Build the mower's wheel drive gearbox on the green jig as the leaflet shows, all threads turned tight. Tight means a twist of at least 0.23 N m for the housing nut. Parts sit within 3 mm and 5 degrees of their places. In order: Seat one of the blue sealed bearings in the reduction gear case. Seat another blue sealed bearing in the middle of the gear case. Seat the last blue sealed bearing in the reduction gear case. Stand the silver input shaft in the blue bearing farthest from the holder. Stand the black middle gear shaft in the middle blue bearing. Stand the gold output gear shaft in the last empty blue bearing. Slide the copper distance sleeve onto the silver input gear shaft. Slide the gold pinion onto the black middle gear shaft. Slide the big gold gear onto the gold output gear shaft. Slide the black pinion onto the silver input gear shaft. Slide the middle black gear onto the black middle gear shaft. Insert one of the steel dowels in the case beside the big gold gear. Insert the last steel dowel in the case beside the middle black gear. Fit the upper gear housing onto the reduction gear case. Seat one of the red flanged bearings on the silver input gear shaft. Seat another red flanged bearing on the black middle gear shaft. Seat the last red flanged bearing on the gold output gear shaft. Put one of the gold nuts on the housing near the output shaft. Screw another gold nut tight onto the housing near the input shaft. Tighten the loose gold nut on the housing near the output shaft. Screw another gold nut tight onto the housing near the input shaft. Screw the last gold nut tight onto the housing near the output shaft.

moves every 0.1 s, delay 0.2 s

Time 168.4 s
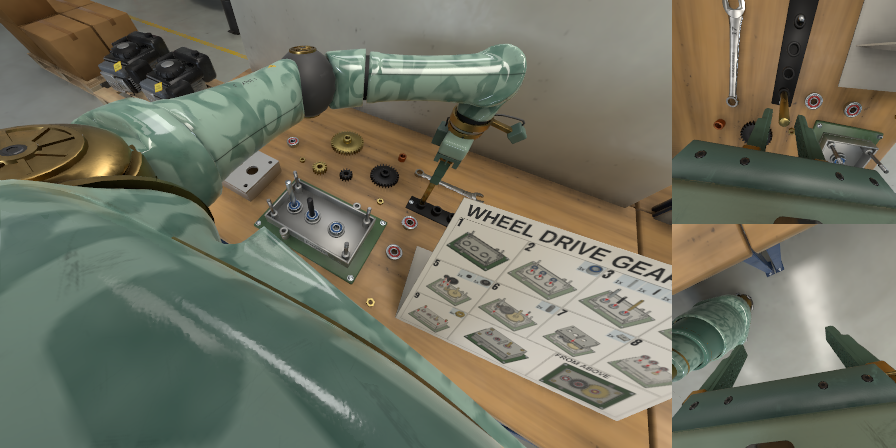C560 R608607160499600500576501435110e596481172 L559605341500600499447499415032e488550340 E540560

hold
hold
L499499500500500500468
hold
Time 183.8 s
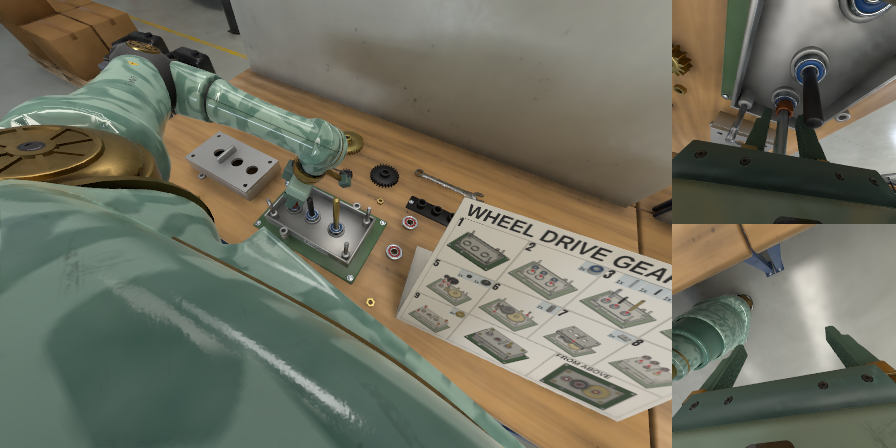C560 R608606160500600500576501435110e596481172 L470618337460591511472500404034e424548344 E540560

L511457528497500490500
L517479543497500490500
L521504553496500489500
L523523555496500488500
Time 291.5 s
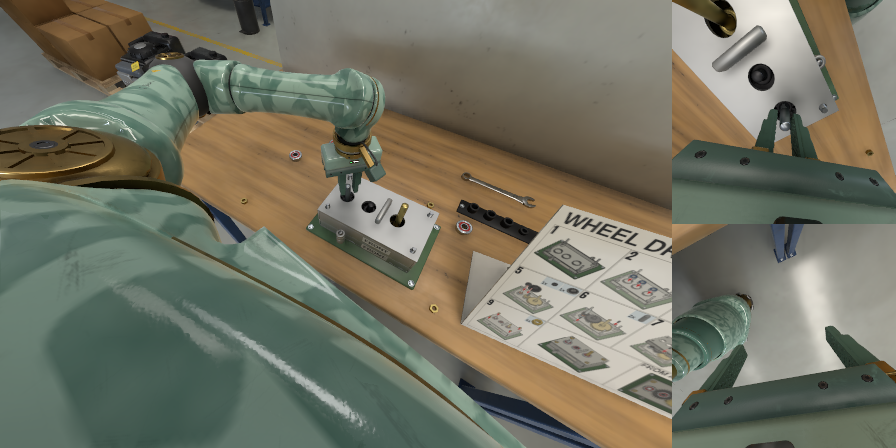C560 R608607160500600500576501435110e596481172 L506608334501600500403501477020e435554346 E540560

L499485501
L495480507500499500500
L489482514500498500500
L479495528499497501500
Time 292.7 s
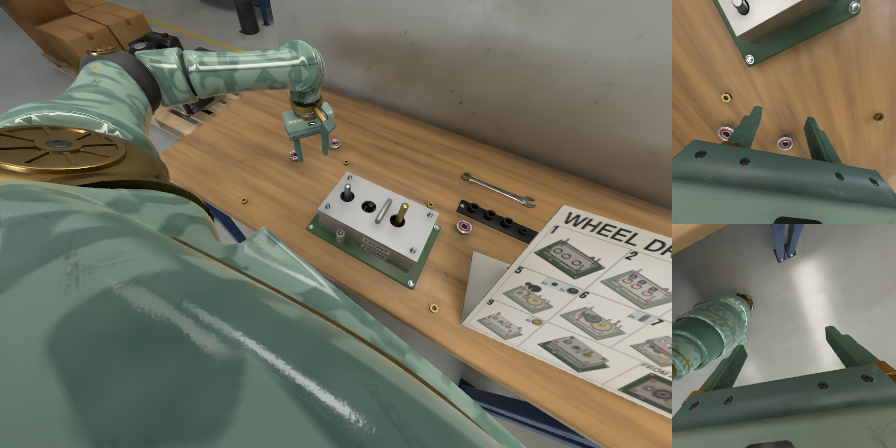C560 R608607160500600500576501435110e596481172 L479614373500600499408500461060e416550340 E540560

L472520540501495500500
L482517526501497500500
L491514513501498500500
L498508505
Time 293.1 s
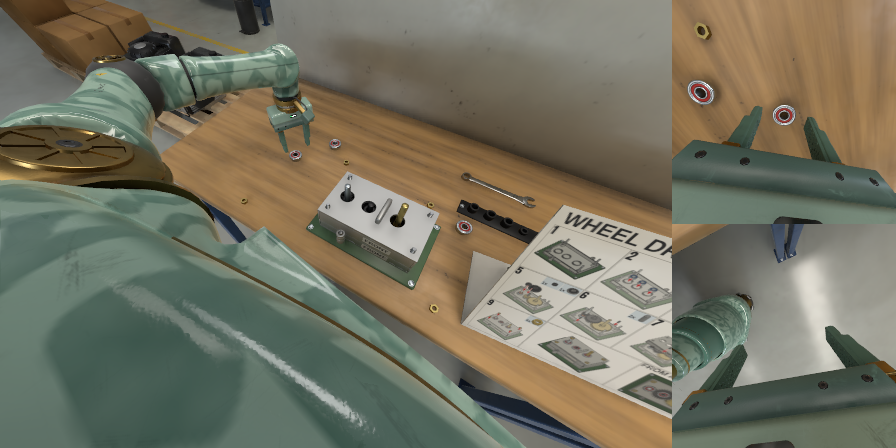C560 R608607160500600500576501435110e596481172 L467622389500600499411500454060e417552340 E540560

L500503501
hold
hold
hold
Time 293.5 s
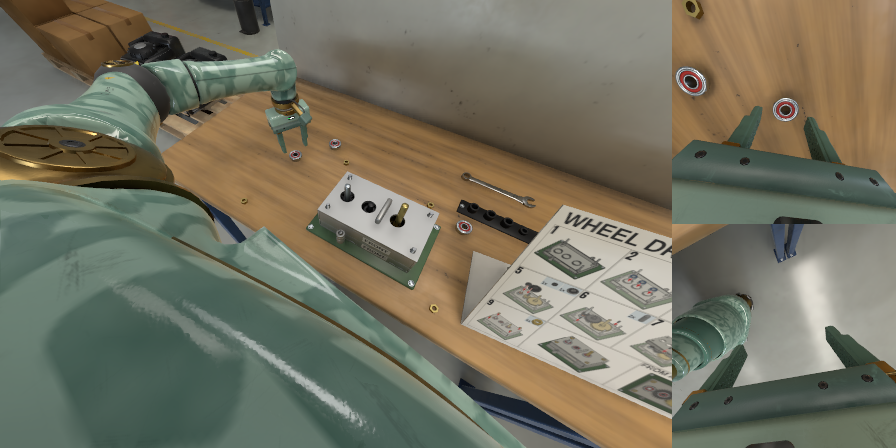C560 R608607160500600500576501435110e596481172 L466625391500600500412500453060e418554340 E540560

hold
hold
L501499500
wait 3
L499504499
L497509499
L497515499
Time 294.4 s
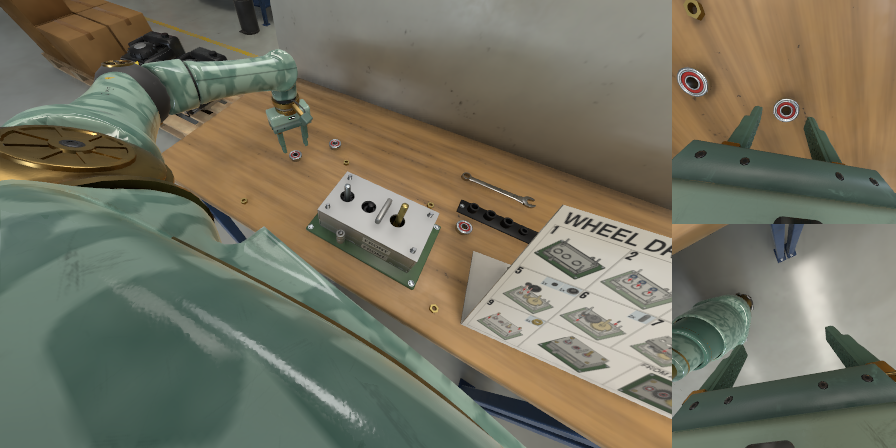C560 R608607160500600500576501435110e596481172 L467625391500600500412500453060e418554340 E540560

L498518499
L499516498
L499511499501500500500
hold
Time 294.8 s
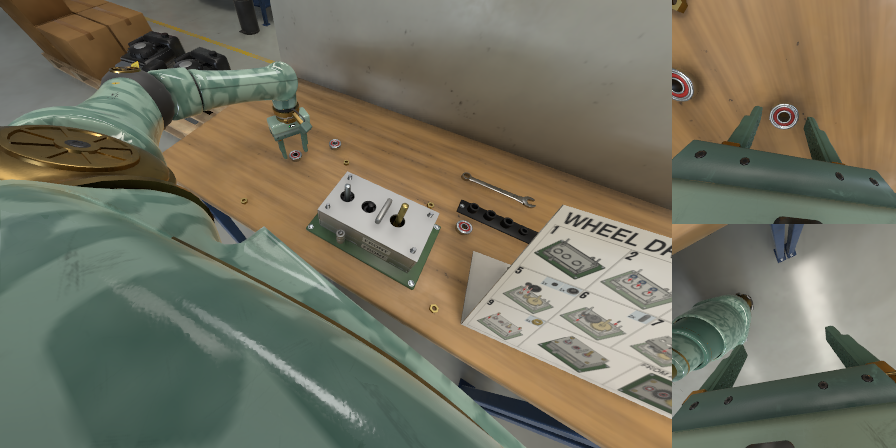C560 R608607160500600500576501435110e596481172 L466631391500600500411500453060e419556340 E540560

hold
hold
L500500500500500500460
L500500500500500500460
L500500500500500500460
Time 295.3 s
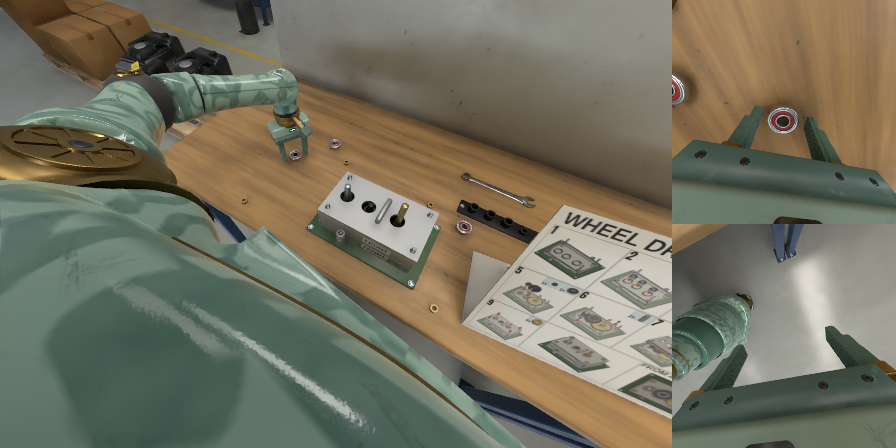C560 R608607160500600500576501435110e596481172 L465633390500600501411501454060e419557340 E540560

L500500500500500500490
L500500500500500500490
L500500500500500500490
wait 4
L500493500
L501486498
L508477489
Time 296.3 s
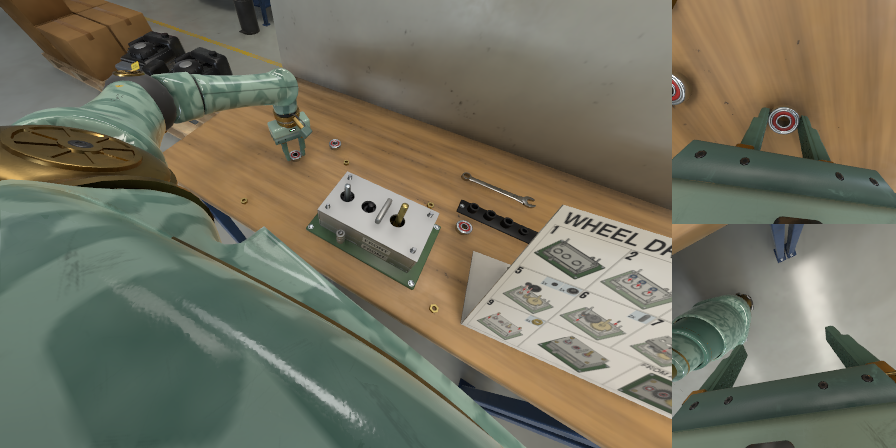C560 R608607160500600500576501435110e596481172 L465632390500600501411500454041e419557340 E540560

L516471476
L526468464
L533469455
L535470451
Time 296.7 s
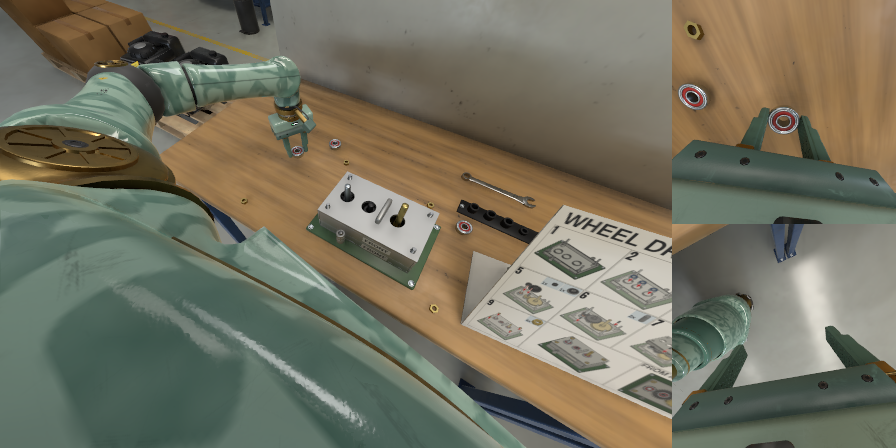C560 R608607160500600500576501435110e596481172 L470623384500600501412501453041e416553339 E540560

L536470450
L536470450
L536470450
L537470450499499500500e525494513
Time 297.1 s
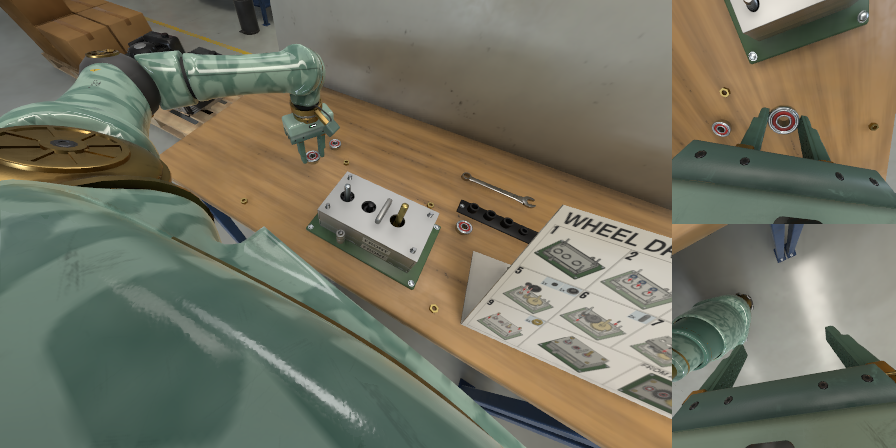C560 R608607160500600500576501435110e596481172 L485611364500600501412501453041e416550340 E540560

L536471450
L532475455
L527480462
L519490474
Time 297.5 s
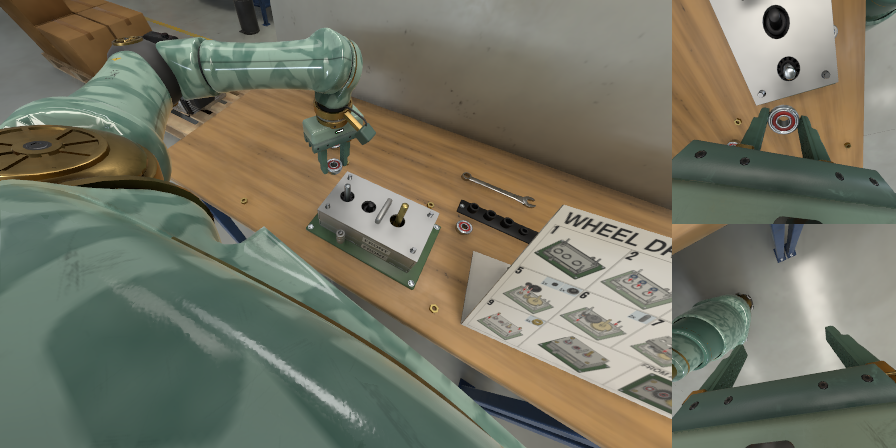C560 R608607160500600500576501435110e596481172 L499599344501600500412501452041e426548345 E540560

L511500485
L505503493
hold
hold
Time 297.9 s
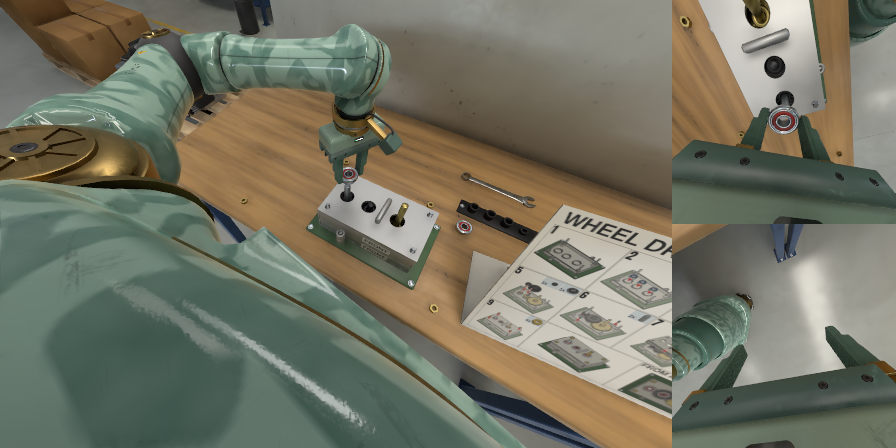C560 R608607160500600500576501435110e596481172 L506596334500600500412500452041e436547348 E540560

hold
L499504500
L498508500
L498510500
L499508500
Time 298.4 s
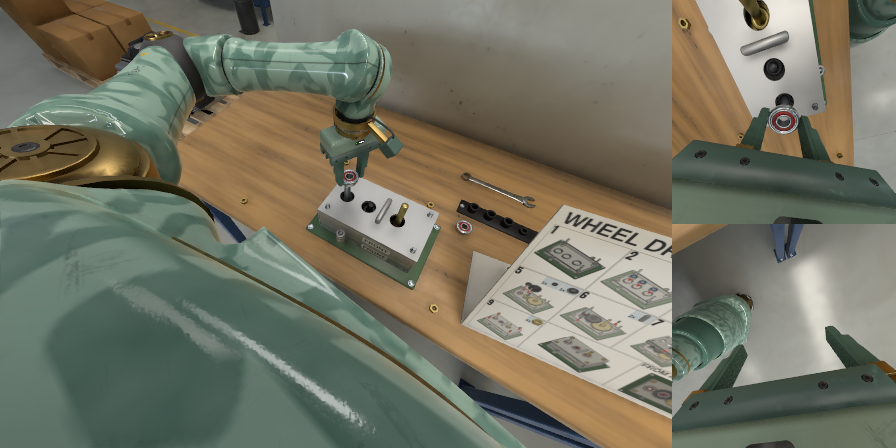C560 R608607160500600500576501435110e596481172 L506598334500600499412500452041e436548348 E540560

L500507499
L500506499
L500504499
L499502500
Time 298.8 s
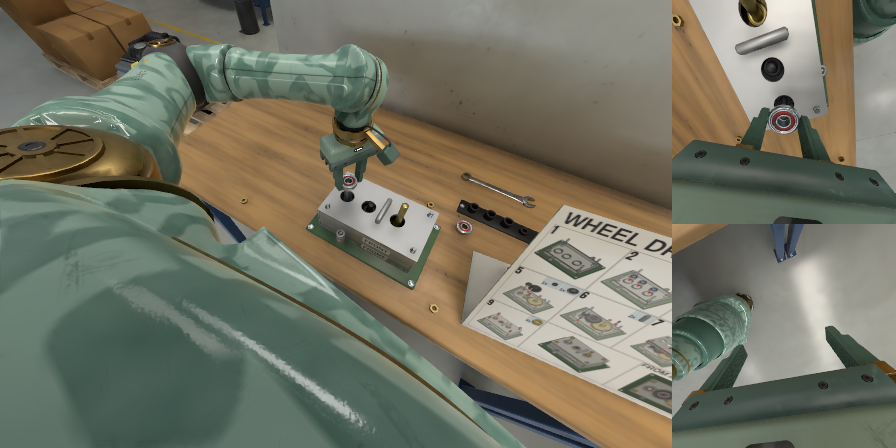C560 R608607160500600500576501435110e596481172 L506601334500600500412500452041e436550347 E540560

hold
L499502500500500500500
hold
L499504500
L499506500
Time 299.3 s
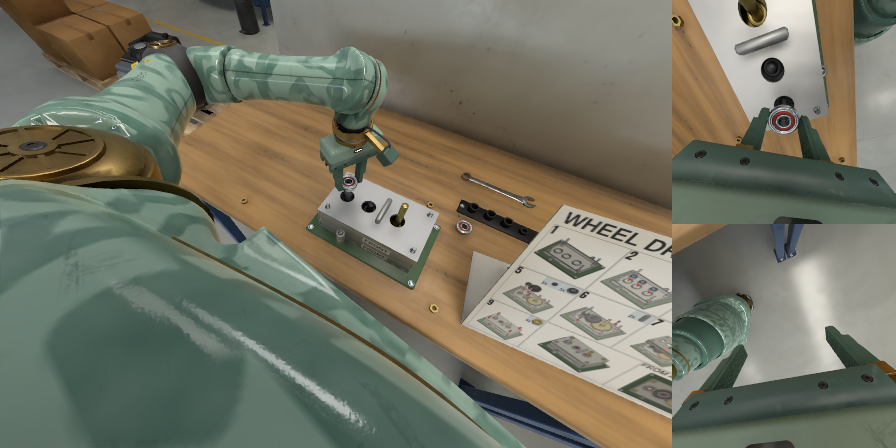C560 R608607160499600500576501435110e596481172 L506602334501600500412501452041e435550347 E540560

L499507500
L499508500
hold
L499507500
